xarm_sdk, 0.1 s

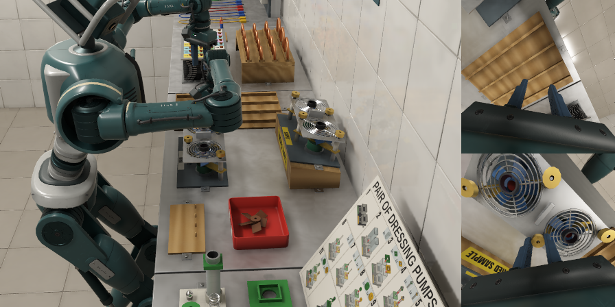R 374 35 101, 1 -2 -100, -76 65 -2, 25. L 347 351 176, 0 1 -100, -66 75 1, 42. Base. Camera 223 -1543 942, 10 86 -51, 99 -12 0
right.set_servo_cartesian([373.8, 35.2, 101.4, -179.1, -0.5, -130.7])
right.set_gripper_position(191)
left.set_servo_cartesian([347.1, 351.3, 176.3, 179.6, 0.0, -138.5])
left.set_gripper_position(323)
base.move(0.0, 0.0, 0.0)

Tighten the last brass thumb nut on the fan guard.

right.set_servo_cartesian([373.8, 36.1, 101.5, -179.2, 0.2, -159.7])
right.set_gripper_position(0)
left.set_servo_cartesian([347.0, 351.6, 176.2, 179.6, 0.0, -138.5])
base.move(0.0, 0.1, 0.0)
